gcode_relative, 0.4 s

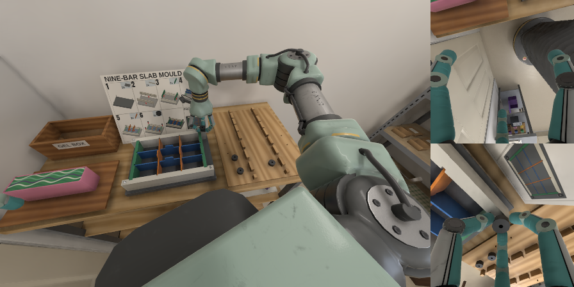R 529 -208 91, 0 0 -100, 5 -100 0, 27, tips 0 -23 146, 19 10 146, -18 10 146. L 315 303 299, 0 0 -100, 0 -100 0, 142, tips 0 82 147, 71 -41 147, -71 -41 147. Base. Head -28 50. Camera 93 -35 541, 56 -30 -77, -47 -88 0

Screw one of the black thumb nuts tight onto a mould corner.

T1 G91 G1 X9.0 Y-10.2 Z0.9 A0.0 B0.0 C0.0 S42.9
T1 M100 (thumb) 0.0 -5.4 0.0
T1 M100 (index) 4.5 2.3 -0.1
T1 M100 (middle) -5.5 3.1 -0.1
T2 G91 G1 X0.2 Y-0.3 Z0.0
